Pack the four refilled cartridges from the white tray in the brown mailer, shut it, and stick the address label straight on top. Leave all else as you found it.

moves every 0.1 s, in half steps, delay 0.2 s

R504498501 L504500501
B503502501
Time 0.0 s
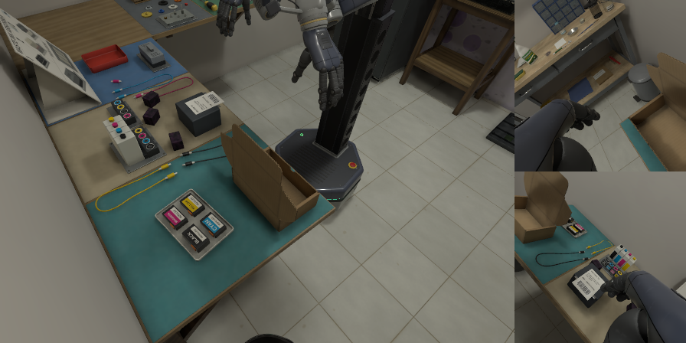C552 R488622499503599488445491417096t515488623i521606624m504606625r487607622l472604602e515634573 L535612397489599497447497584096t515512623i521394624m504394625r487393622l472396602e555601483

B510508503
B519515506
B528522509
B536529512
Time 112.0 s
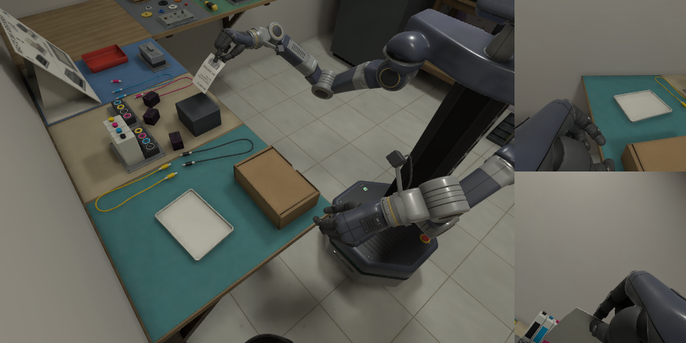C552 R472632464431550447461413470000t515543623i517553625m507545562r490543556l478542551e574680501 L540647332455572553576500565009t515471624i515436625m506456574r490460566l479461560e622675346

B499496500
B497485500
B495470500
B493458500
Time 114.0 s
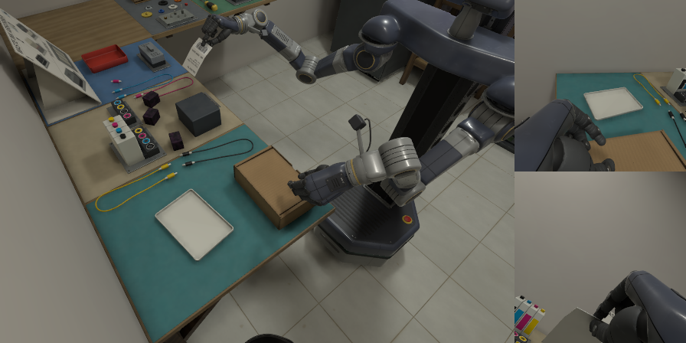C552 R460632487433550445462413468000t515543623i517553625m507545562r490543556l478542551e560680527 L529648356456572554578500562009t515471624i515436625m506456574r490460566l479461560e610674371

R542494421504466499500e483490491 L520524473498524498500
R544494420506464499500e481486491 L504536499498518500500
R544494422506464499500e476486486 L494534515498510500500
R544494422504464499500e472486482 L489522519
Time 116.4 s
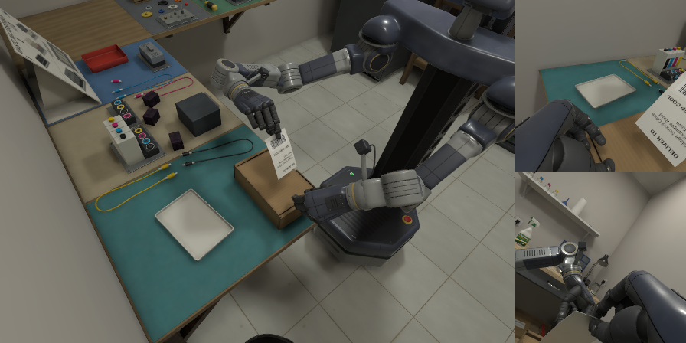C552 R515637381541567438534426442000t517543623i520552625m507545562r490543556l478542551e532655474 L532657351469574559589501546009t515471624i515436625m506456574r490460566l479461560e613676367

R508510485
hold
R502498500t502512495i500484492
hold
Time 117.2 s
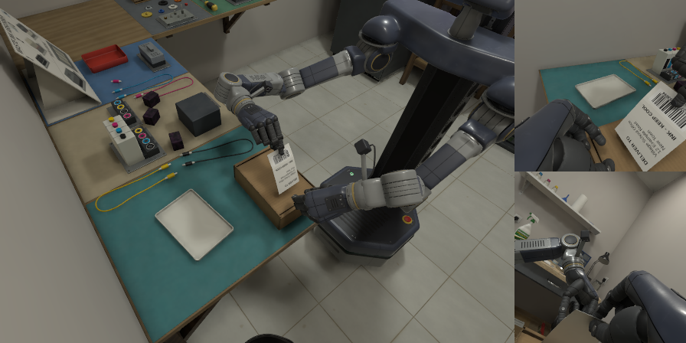C552 R517641375541567438533426442000t516542623i518552625m507545562r490543556l478542551e533657469 L532657352469574559589501546009t515471624i515436625m506456574r490460566l479461560e613676367

R501498504503516492500 L502498502
R502498502503514492500
R502498502503510496500
hold
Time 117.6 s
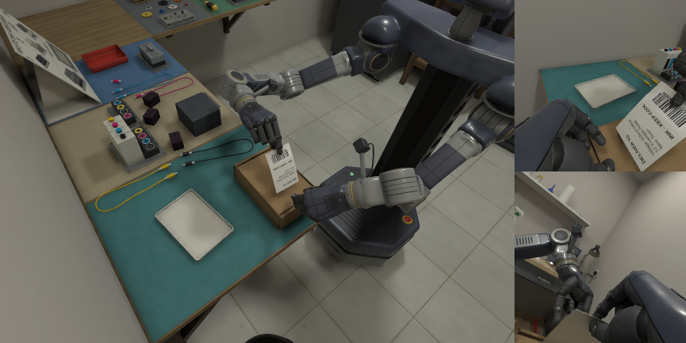C552 R516641375537567435523426437000t516542623i518552625m507545562r490543556l478542551e534661473 L531657352468574559588501547009t515471624i515436625m506456574r490460566l479461560e612676368

hold
hold
hold
R504502499500494502500
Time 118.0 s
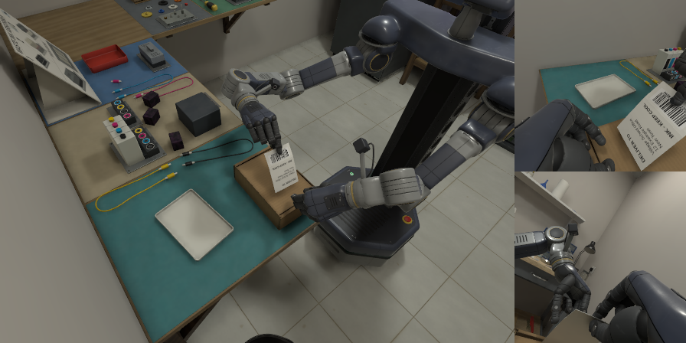C552 R516641375536567435520426436000t516542623i518552625m507545562r490543556l478542551e534662475 L531657352468574559588501547009t515471624i515436625m506456574r490460566l479461560e612676368

R507508497497488504500
R507516497497488504500
R504522499500492502500
R499526504t504512495i502485493
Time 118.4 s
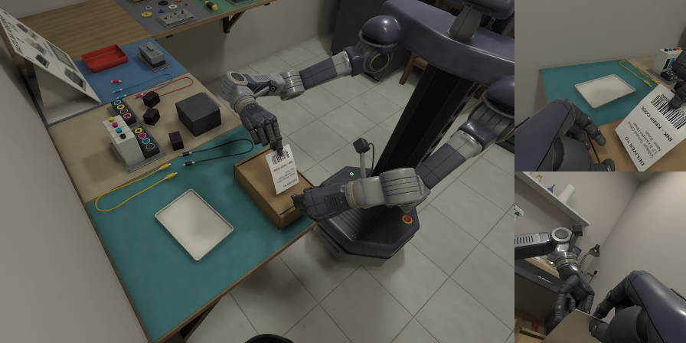C552 R516642375538567436525426438000t516542623i518552625m507545562r490543556l478542551e534661473 L531657352468574559588501547009t515471624i515436625m506456574r490460566l479461560e612676368

R497528510e501508506
R492528515
R491528517i498483492 L502498502
R491530517 L497504508
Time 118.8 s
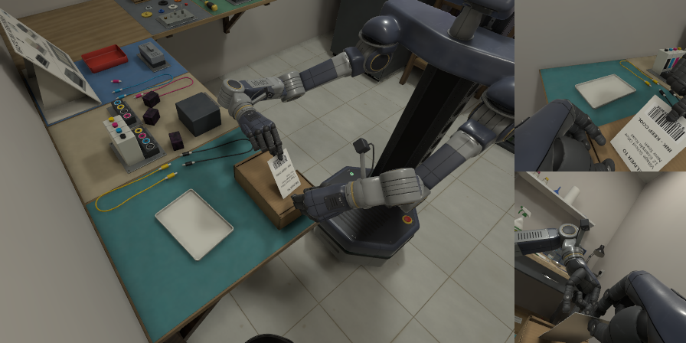C552 R515648376540567437527426438000t518543623i522552625m507545562r490543556l478542551e534663473 L531657352468574559588501547009t515471624i515436625m506456574r490460566l479461560e612676368

R491530517 L494508513
R492530515i501485493 L491510517
R494532511 L491512519
R495530509i499484492 L491512517
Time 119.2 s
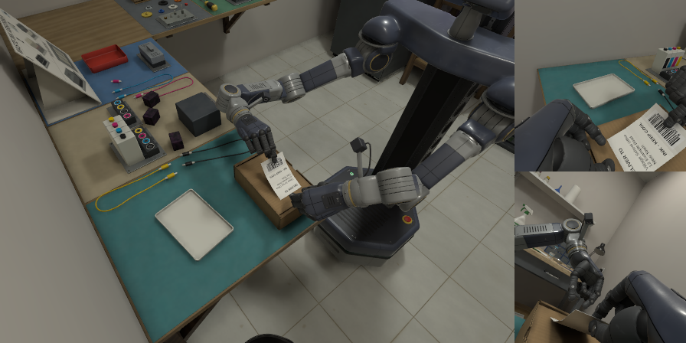C552 R513655379540567437527426438000t517542623i519552625m507545562r490543556l478542551e535666475 L530658354468574559588501547009t515471624i515436625m506456574r490460566l479461560e612677369

R497526510i495484492 L492510515
R499514506t505513495i496485492
R502504502t510513496i501487494
Rt511513495i502489495 L502498500
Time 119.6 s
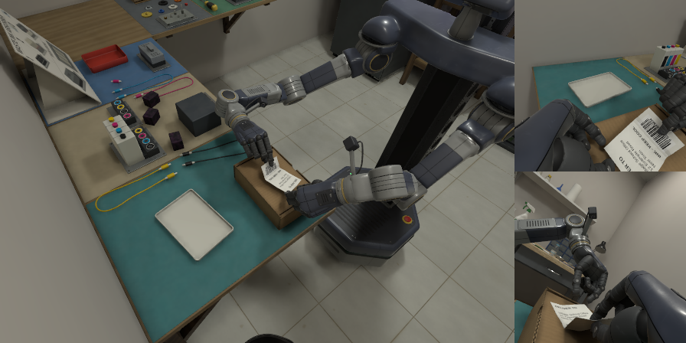C552 R511662382540567437527426438000t513542623i518550624m507545562r490543556l478542551e536669476 L528661357468574559588501547009t515471624i515436625m506456574r490460566l479461560e612678371

Ri500487494
Ri498485493
R502496502500502498500i501486494
R502492502503506496500i502488495
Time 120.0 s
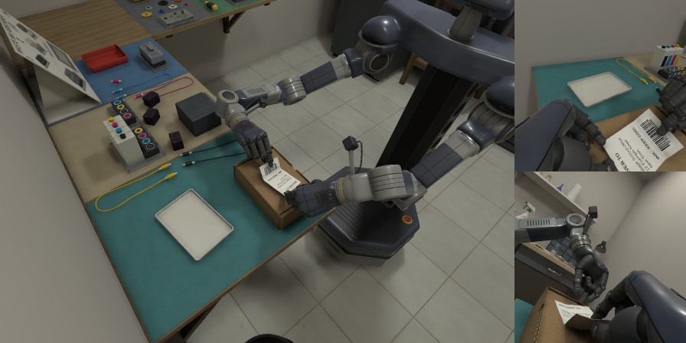C552 R511662382540567437527426438000t514542623i518551624m507545562r490543556l478542551e537669476 L528661357468574559588501547009t515471624i515436625m506456574r490460566l479461560e612678371

R502490502503508494500
R501492504505508493500
R499494504505510493500e498500514
R502494502505510493500
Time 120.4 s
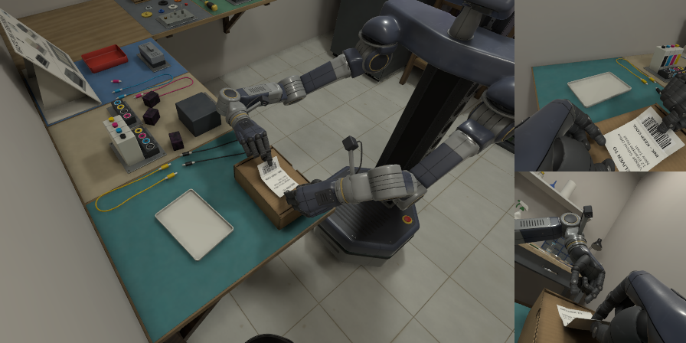C552 R511660382539567437522426436000t514542623i517551624m507545562r490543556l478542551e537670477 L528661357468574559588501547009t515471624i515436625m506456574r490460566l479461560e612678371

R502496500503508492500
R504502499503508492500
R504506499505510495500
R504504501505510495500
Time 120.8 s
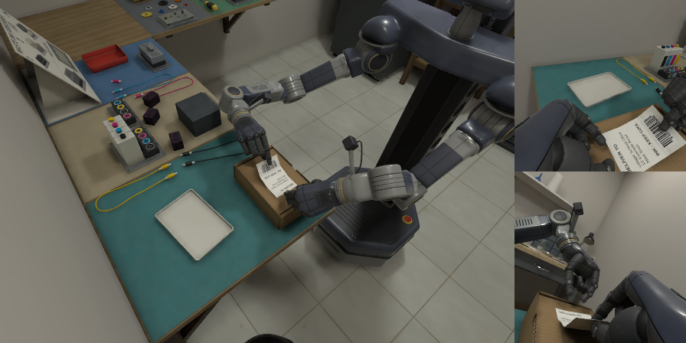C552 R511660382539567436513428432000t514542623i517551624m507545562r490543556l478542551e537671480 L528661358468574559588501547009t515471624i515436625m506456574r490460566l479461560e612678371

R502504500503508494500
R502504498503506494500
hold
hold
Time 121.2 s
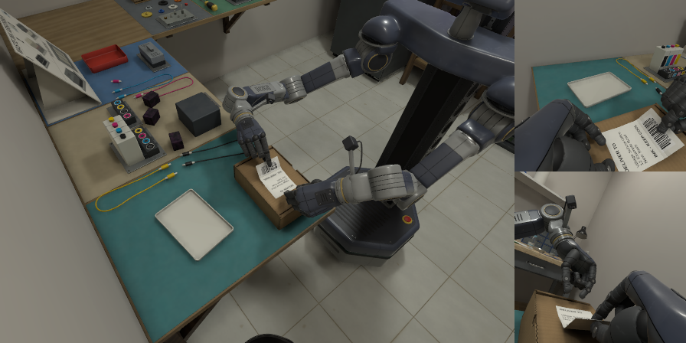C552 R511661382538567436505429429000t514542623i517551624m507545562r490543556l478542551e538673483 L528661358468574559588501547009t515471624i515436625m506456574r490460566l479461560e612678371

hold
hold
R502500500
hold
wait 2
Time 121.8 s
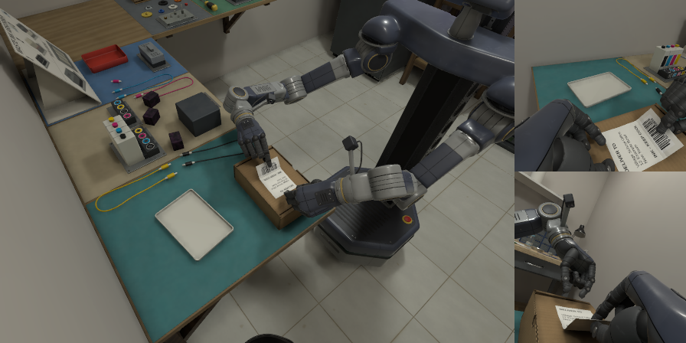C552 R511662382538567436504430429000t514542623i517551624m507545562r490543556l478542551e539674483 L528661358468574559588501547009t515471624i515436625m506456574r490460566l479461560e612678371

L494506511
L487514522
L486518524
L492516515
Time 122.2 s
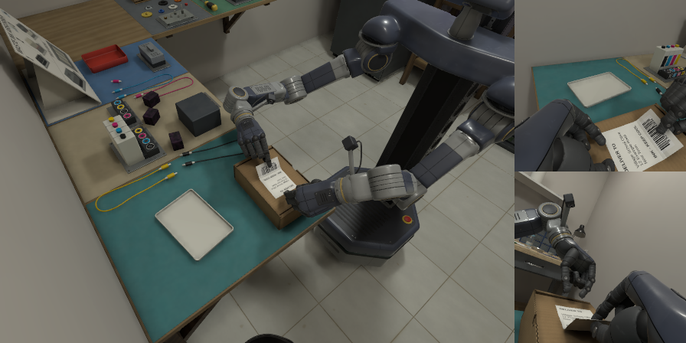C552 R511662382538567436504430429000t514542623i517551624m507545562r490543556l478542551e539674483 L527661358468574559588501547009t515471624i515436625m506456574r490460566l479461560e612679371

L497514508
L499512504
L500508502
hold
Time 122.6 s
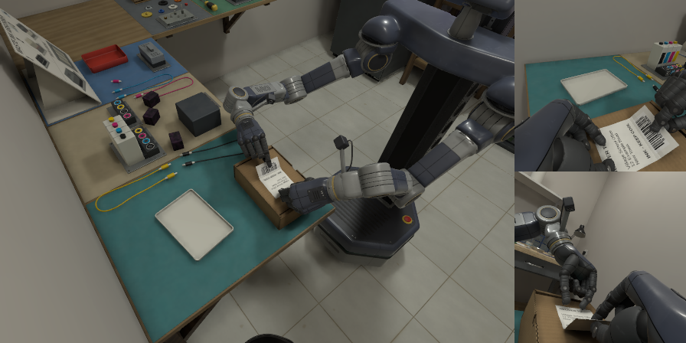C552 R511662382538567436504430429000t514542623i517551625m507545562r490543556l478542551e539674483 L524665362468574559588501547009t515471624i515437625m506456574r490460566l479461560e613681374

R502498500t510514495 L502504502i499498500
hold
L501504504
L497504510i499498501
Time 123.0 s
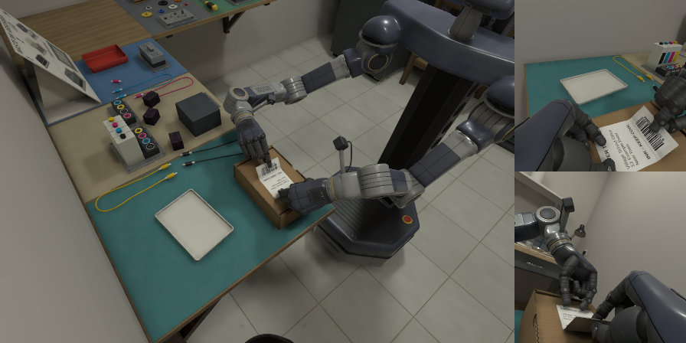C552 R511662382538567436504430429000t514542623i517551625m507545562r490543556l478542551e539674483 L524665362468574559588501547009t515471624i516437625m506456574r490460566l479461560e613681374

L489504519t500497500i500501500
L486504524t501493499i501505499m500500497r500500498l500500498
L484504526t500492498i501507498r500500497l501500497
L484504526t500496499i500503499m500500497r500500497
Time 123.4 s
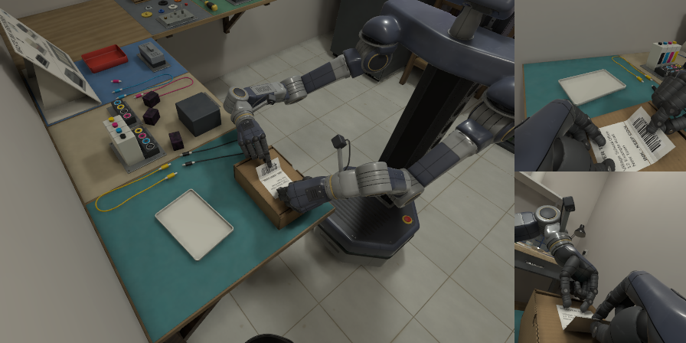C552 R511662382538567436504430429000t514542623i517551625m507545562r490543556l478542551e539674483 L523665364468574559588501547008t515470624i515438625m506456574r490460566l479461560e612681375

L486502524t499501500i499499500m500500497r500500497l501500497
L486500524t499504501i499496501m500500497r500500497
Rt508511496i501491496 L487502522t499504501r500499498l500499499
Rt502504499i500497499 L494506513t499504501i499496501r500499500
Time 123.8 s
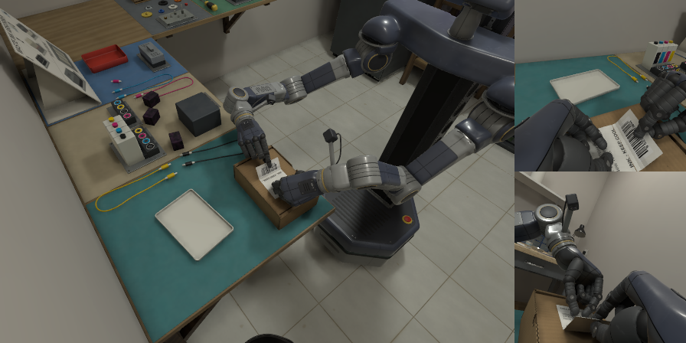C552 R511662382538567436504430429000t514542623i517551625m507545562r490543556l478542551e539674483 L519666370468574559588501547000t516464623i516443623m506456570r490460562l479461556e611680378

Rt500499500i500501500 L499510506m500500501r500499501l500500501
Rt500498500i500502500 Lt499503501i499496501m500500502r500500502l500500502
R502498500502500500500t501497500i500503500 Lm500500503
R500500500504500503500t501496500i500504500 Lr500500502
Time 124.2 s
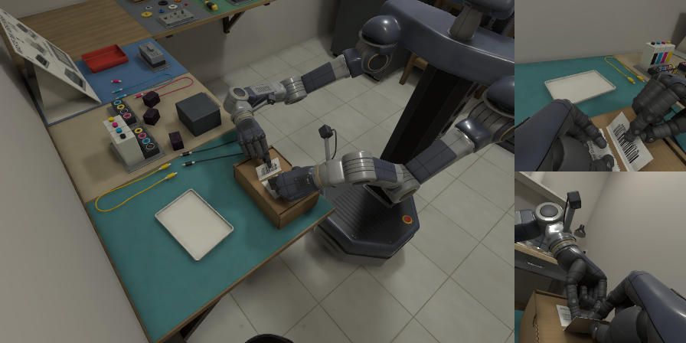C552 R511662382538567436504430429000t513541624i517552625m507545562r490543556l478542551e539674483 L517666372468574559588501547002t516466623i516441624m506456569r490459561l479460555e611680378

R500500498507500505500t502489500i499510500m500499505r500498504l501498503 Lt498503501l500500501
R501500496509500505500t503487501i499510501m500499504r500499503l500499503 Li499495502m500500501
R501500496509500507500t503488501m500499507r500498506l500499504
R501500496511500508500t504491501i499504501m500500504r500500504
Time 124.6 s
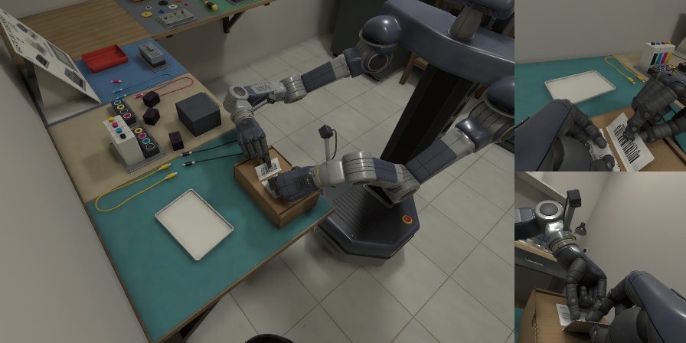C552 R511662382536569438505432427000t513536623i517557625m507545564r490542557l478541552e538672483 L517666372468574559588501547002t517466623i516441624m506456572r490459564l479460557e611680378

R501500496511500508500t504494500m500501504r500500504 Lm500500501r500501501l500501501
R498500500511500508500t504496501m500500502r500500502l500500502
R497500504511500508500t504498501m499500502r500500502
R497498508509500507500m499500502r500500502
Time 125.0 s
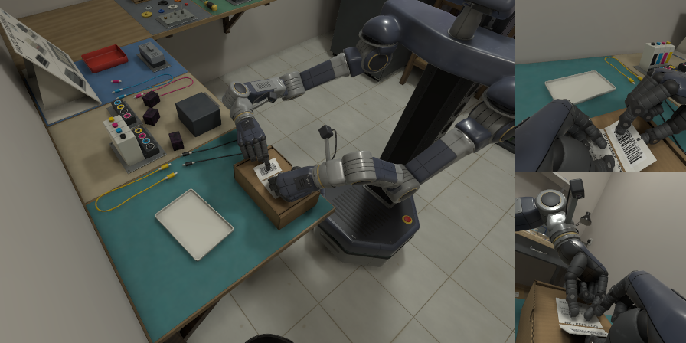C552 R510662381532576444509439422015t515525624i515565626m507544571r490541563l478540556e536668482 L517666372467574559588501547003t517466624i516442624m507456573r491460565l478461558e611680378

R494498511509500507500t501498500m500500502l501500501
R494498513511500508500t501498500m500500502r500499501
R494500511511500508500t499501500r500499501 L502510502t498503500
R497500508509500505500t498503500l500499501e491478505
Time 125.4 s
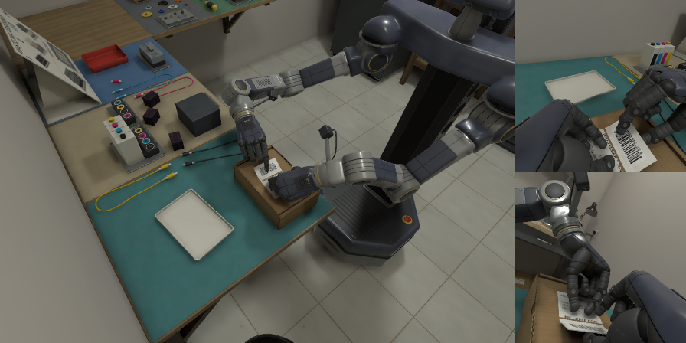C552 R509662382528581449512444418015t518525625i515565626m506544573r490541565l478540558e535665482 L517666372467574559588501547003t517467624i516441624m507456573r490460565l478461559e611680378

R495500505509500505500t498503500
Rt498502500
Rl501500501
R502500500
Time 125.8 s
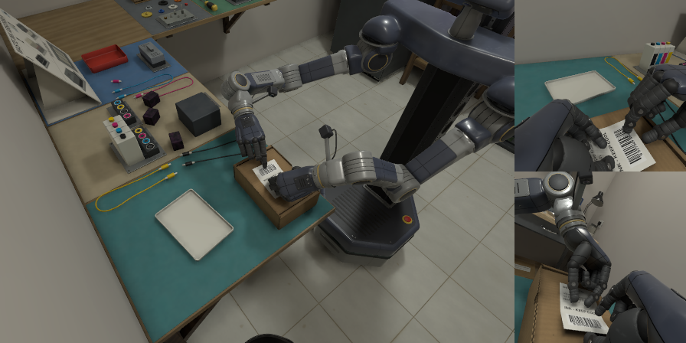C552 R507663384524586455515451414013t516527624i515565626m506544574r490540566l478539559e533661484 L517666372467574559588502547004t516468623i516441624m507456573r490460565l478461559e611680378

hold
R499498504t500497500i500503500 L501510504
R493490519494500497500t500492500i500509500 L496510512
R484480540487500492500t500492500 L489508519
R475470563480500485500 L484508528
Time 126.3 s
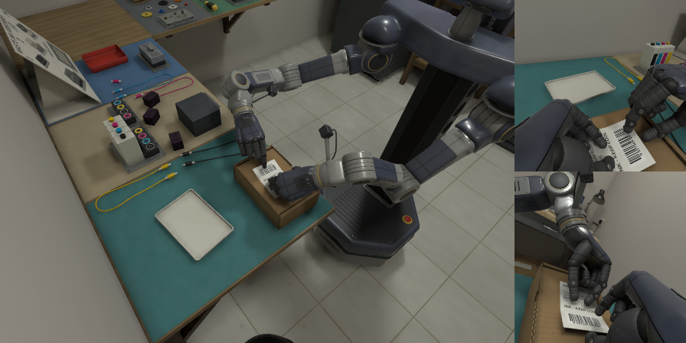C552 R507663385524586456515452414013t515527624i515566626m506544574r490540566l479539560e533661484 L517666372467574559588502547004t516468623i516441624m507456573r490460565l478461559e611680378

R466462580474500482500 L481506530
R471456589476500482500e509510538 L481506530
R483450590480500485500t500497500i499502500e506504541 L481506530
R501442589485500490500t500490500i499510500e508502544 L484504528t500499501i500498501
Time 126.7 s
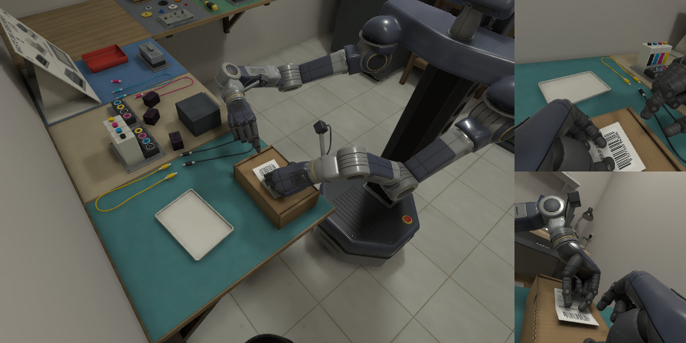C552 R502656397532577444509439421024t515520624i515574626m506544574r490540566l479539560e534665489 L514665376468574559588501547006t516469624i516440625m507456573r490460565l478461559e609679380

R516440585493500495500e509498548 L489504523
R523442576 L502504502
R525450564 L517504480t499500500
R522462546 L528504464
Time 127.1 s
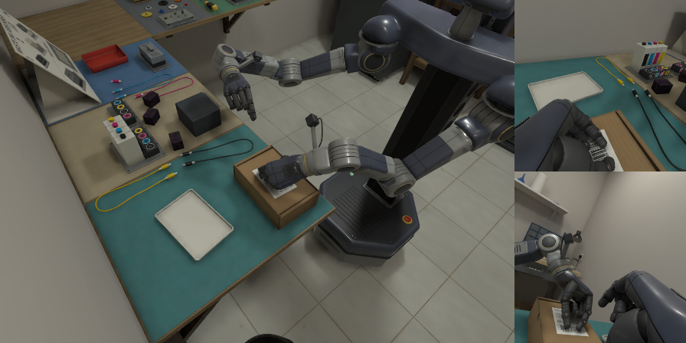C552 R501644416537567436504430429036t515512624i514582626m506544574r490540566l479539560e536665500 L510665381468574559588501547005t516468624i516440625m507456573r490460565l478461559e608678382

R518472529 L533504456
R512484516 L533504452i499499500
L535504453
L535504453
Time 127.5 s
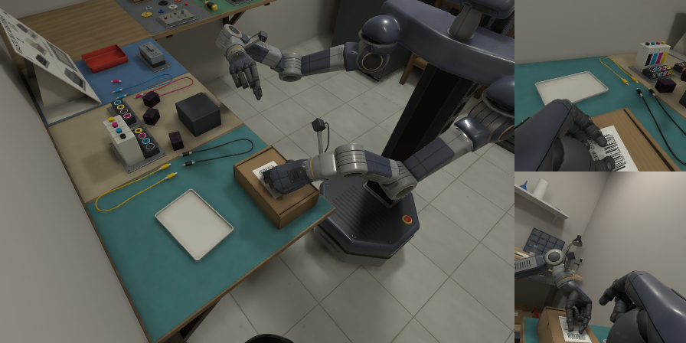C552 R505636427537567436504430429039t515510624i514584626m506544574r490540566l479539560e538664506 L515665376468574559588501547006t516468624i516439626m507456573r490460565l478461559e609680380

L533504454
L530504462
L527504470
L517506480
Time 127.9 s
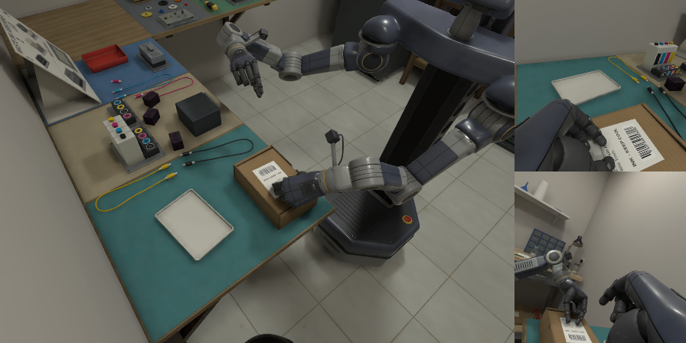C552 R505635428537567436504430429039t515510624i514584626m506544574r490540566l479539560e538664507 L521665366468574559588501547006t516468624i516438626m507456573r490460565l478461559e612681376

hold
Lt500503500i499499499m500500501r500500501l501500501
hold
L507502495t500504500
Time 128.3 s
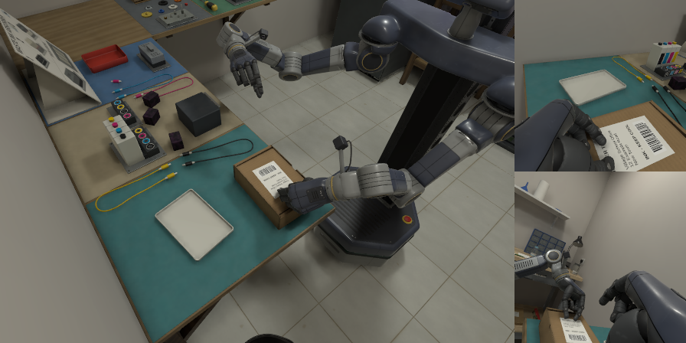C552 R505635428537567436504430429039t515510624i514584626m506544574r490540566l479539560e538664507 L524665363468574559588502547007t515468624i516436626m507456573r490460565l478461559e613681374

L512486490t499503500
R502498498 L518466485t499507500i499494500
L535450479t499513500i499486500
L552446473t500518500i500481500
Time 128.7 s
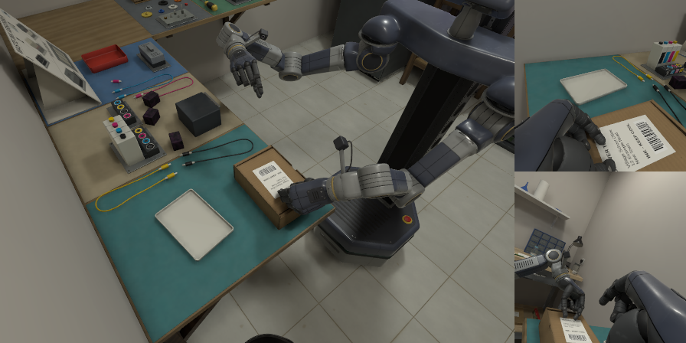C552 R505635428537567436504430429039t515510624i514584626m506544574r490540566l479539560e538664507 L525665362468574559588501547011t515472624i515435625m507456574r491460566l479461559e613680374

L567446468
L578444465
L583446462t500502500
L580446463
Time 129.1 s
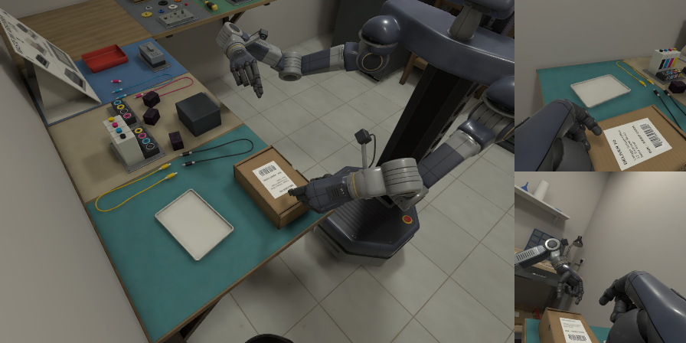C552 R505635428537567436504430429039t515510624i514584626m506544574r490540566l479539560e538664507 L535654356468574559588501547037t515489624i515417625m507456574r491460566l479461560e613677369

L572450466
L563456471e519476452
L548468479e530484450
L535480485e526488461
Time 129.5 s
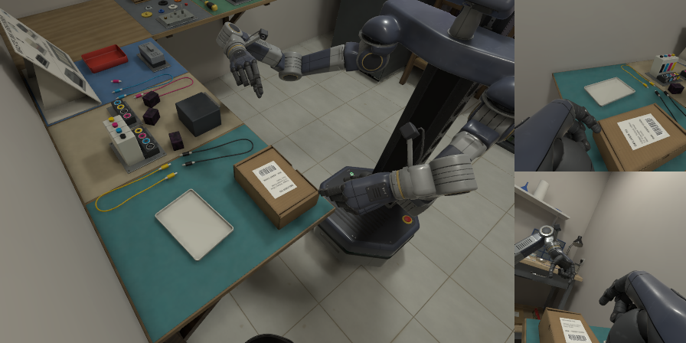C552 R505635428537567436504430429039t515510624i514584626m506544574r490540566l479539560e538664507 L551642348468574559588501547040t515491624i515415625m507456574r491460566l479461560e614672361

L519488493e515492480
hold
hold
hold
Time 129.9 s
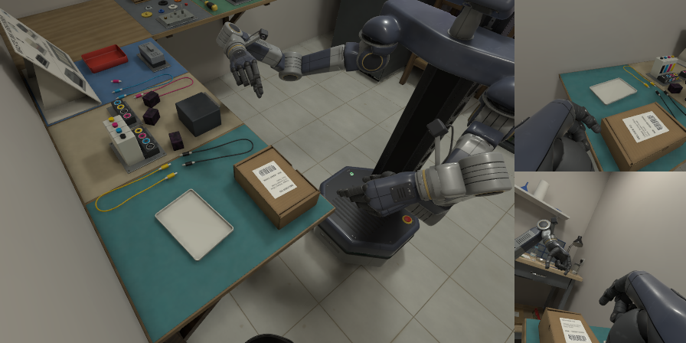C552 R505635428537567436504430429039t515510624i514584626m506544574r490540566l479539560e538664507 L559637345468574559588501547040t515491624i515415625m507456574r491460566l479461560e619669353

hold
L502500500
hold
L502500500
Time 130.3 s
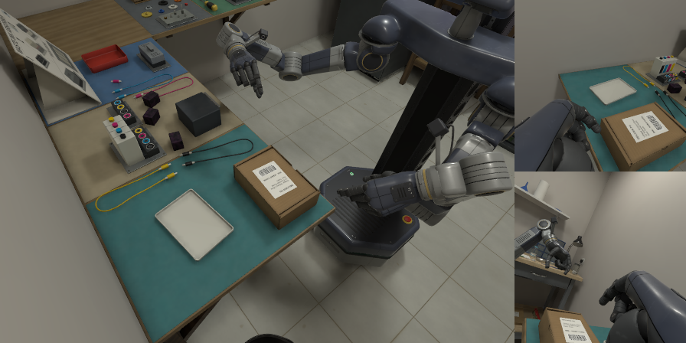C552 R505635428537567436504430429039t515510624i514584626m506544574r490540566l479539560e538664507 L559637345468574559588501547040t515491624i515415625m507456574r491460566l479461560e619669353

hold
hold
hold
hold
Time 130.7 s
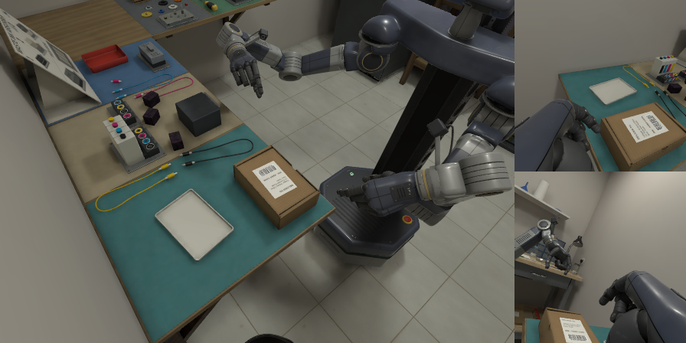C552 R505635428537567436504430429039t515510624i514584626m506544574r490540566l479539560e538664507 L559638345468574559588501547040t515491624i515415625m507456574r491460566l479461560e619669353

done
